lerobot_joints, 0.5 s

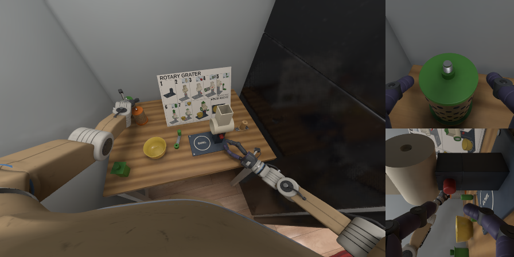R joints 13 30 -53 68 -2 41 -151, 415 -110 94, 56 83 2, -3 4 -100, 34, tips 0 -25 146, 0 25 146. L joints 40 13 -6 32 18 -20 112, 634 517 86, 71 47 -52, 55 -84 0, 92, tips 0 55 146, 0 -54 147. Torso joints 600. Base. Camera 88 11 659, 57 9 -82, 15 -99 0
{"right_j1.pos": 13.0, "right_j2.pos": 30.0, "right_j3.pos": -52.5, "right_j4.pos": 67.9, "right_j5.pos": -2.3, "right_j6.pos": 40.8, "right_j7.pos": -151.1, "right_grip.pos": 27, "right_thumb_x.pos": 0.0, "right_thumb_y.pos": -25.2, "right_thumb_z.pos": 146.3, "right_index_x.pos": 0.0, "right_index_y.pos": 25.0, "right_index_z.pos": 146.5, "left_j1.pos": 39.8, "left_j2.pos": 13.0, "left_j3.pos": -5.7, "left_j4.pos": 32.4, "left_j5.pos": 17.8, "left_j6.pos": -19.8, "left_j7.pos": 111.8, "left_grip.pos": 73, "left_thumb_x.pos": 0.0, "left_thumb_y.pos": 54.6, "left_thumb_z.pos": 145.7, "left_index_x.pos": 0.0, "left_index_y.pos": -53.7, "left_index_z.pos": 146.5, "t1.pos": 599.9, "forward.pos": 0.0, "left.pos": 0.0, "turn_left.pos": 0.0}

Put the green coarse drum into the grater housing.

{"right_j1.pos": 11.9, "right_j2.pos": 30.6, "right_j3.pos": -50.8, "right_j4.pos": 70.8, "right_j5.pos": -4.0, "right_j6.pos": 39.1, "right_j7.pos": -149.5, "right_grip.pos": 30, "right_thumb_x.pos": 0.0, "right_thumb_y.pos": -31.2, "right_thumb_z.pos": 146.4, "right_index_x.pos": 0.0, "right_index_y.pos": 31.0, "right_index_z.pos": 146.4, "left_j1.pos": 38.9, "left_j2.pos": 13.0, "left_j3.pos": -5.5, "left_j4.pos": 34.2, "left_j5.pos": 17.9, "left_j6.pos": -20.7, "left_j7.pos": 111.5, "left_grip.pos": 69, "left_thumb_x.pos": 0.0, "left_thumb_y.pos": 46.6, "left_thumb_z.pos": 145.7, "left_index_x.pos": 0.0, "left_index_y.pos": -47.8, "left_index_z.pos": 146.5, "t1.pos": 599.9, "forward.pos": 0.0, "left.pos": 0.0, "turn_left.pos": 0.0}
